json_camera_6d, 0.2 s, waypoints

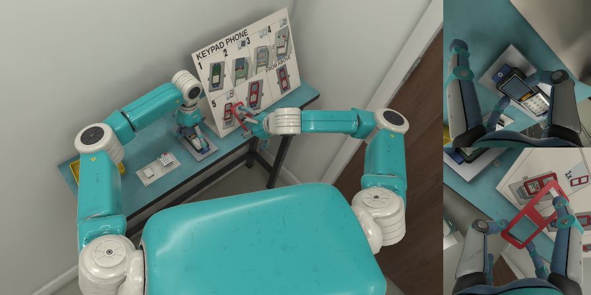R 99 -64 1012, -35 2 94, 80 -52 31, 42, tips 0 -27 122, 75 0 121, 0 28 123, -75 0 121. L -109 -51 1052, -5 58 81, 78 -48 39, 37, tips 0 26 111, 91 0 113, 0 -25 111, -92 0 113. Base. Camera 855, 4 -58 -82
{"right": {"position": [0.099, -0.064, 1.012], "rotation": [-0.489, -0.857, -0.165, 0.799, -0.515, 0.309], "gripper": 0.042, "thumb": [0.000, -0.027, 0.122], "index": [0.075, 0.000, 0.121], "middle": [0.000, 0.028, 0.123], "ring": [-0.075, 0.000, 0.121]}, "left": {"position": [-0.109, -0.051, 1.052], "rotation": [-0.619, -0.656, 0.432, 0.784, -0.481, 0.393], "gripper": 0.037, "thumb": [0.000, 0.026, 0.111], "index": [0.091, 0.000, 0.113], "middle": [0.000, -0.025, 0.111], "ring": [-0.092, 0.000, 0.113]}, "base": [0.000, 0.000, 0.000]}

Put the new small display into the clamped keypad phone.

{"right": {"position": [0.099, -0.064, 1.012], "rotation": [-0.489, -0.857, -0.165, 0.799, -0.515, 0.309], "gripper": 0.027, "thumb": [0.000, -0.011, 0.115], "index": [0.075, 0.000, 0.122], "middle": [0.000, 0.003, 0.112], "ring": [-0.075, 0.000, 0.122]}, "left": {"position": [-0.110, -0.053, 1.049], "rotation": [-0.619, -0.656, 0.432, 0.784, -0.481, 0.393], "gripper": 0.038, "thumb": [0.000, 0.026, 0.111], "index": [0.096, 0.000, 0.109], "middle": [0.000, -0.026, 0.111], "ring": [-0.096, 0.000, 0.110]}, "base": [0.000, 0.000, 0.000]}
